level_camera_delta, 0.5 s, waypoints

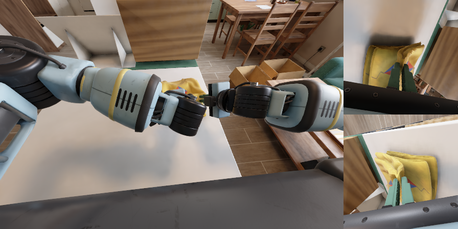R 128 345 327, -30 67 69, 11 74 -67, 6. L 7 343 300, -12 65 75, -14 -76 64, 7. Base. Head -6 54. Camera 1241, 0 81 58, 100 0 0

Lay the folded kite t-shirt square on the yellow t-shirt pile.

R502522488502499501499 L502524488502500500499 B500500500 E497500
